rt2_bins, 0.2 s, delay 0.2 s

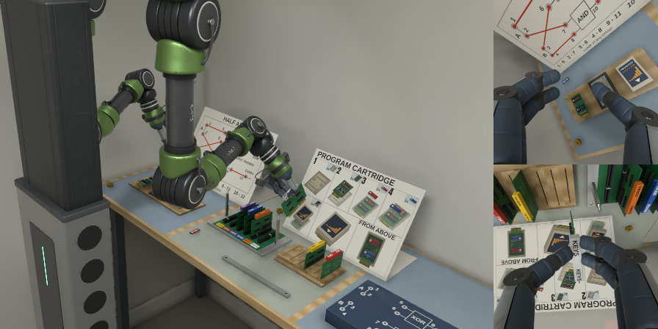R 498 -204 1031, 46 -1 -89, 2 100 0, 5, tips 0 -11 144, 12 11 146, -12 11 146. L 465 327 1073, 65 13 -75, -50 -67 -56, 37, tips 0 28 146, 12 -26 147, -12 -26 147. Base. Camera -629 -1091 1754, 66 63 -41, 70 -71 5

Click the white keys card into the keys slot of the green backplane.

0 133 139 95 140 170 131 255 128 128 128 128 128 128 128 128 128 128 128 128 128 128 128 181 128 128 128 128 128 128 128 128 128 128 128 128
